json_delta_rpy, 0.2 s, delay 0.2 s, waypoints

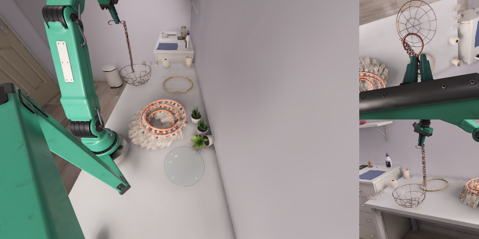R 404 380 463, 26 24 -94, 70 62 35, 8. Camera 37 -465 585, 48 47 -74, 70 -72 0

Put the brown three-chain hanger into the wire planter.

{"arm": {"position": {"x": 22.2, "y": 81.5, "z": -0.7}, "rotation": {"roll": 7.2, "pitch": -6.9, "yaw": 3.1}, "grip": 0.00}}
